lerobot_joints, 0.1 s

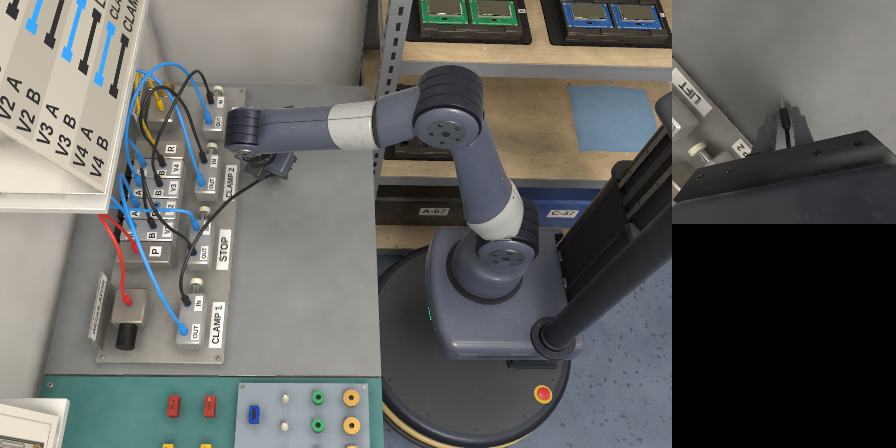R joints 9 33 75 -20 77 -68, 506 -148 30, -14 -31 -94, -90 44 -1, 23. Torso joints 301. Base. Camera 426 545 1073, -4 -48 -88, -100 1 4
{"j1.pos": 9.5, "j2.pos": 33.3, "j3.pos": 75.4, "j4.pos": -19.5, "j5.pos": 77.4, "j6.pos": -68.0, "grip.pos": 21, "t1.pos": 301.4, "forward.pos": 0.0, "left.pos": 0.0, "turn_left.pos": 0.0}

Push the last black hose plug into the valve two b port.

{"j1.pos": 9.4, "j2.pos": 33.5, "j3.pos": 75.6, "j4.pos": -19.5, "j5.pos": 77.1, "j6.pos": -67.8, "grip.pos": 21, "t1.pos": 301.4, "forward.pos": -0.1, "left.pos": 0.0, "turn_left.pos": 0.0}
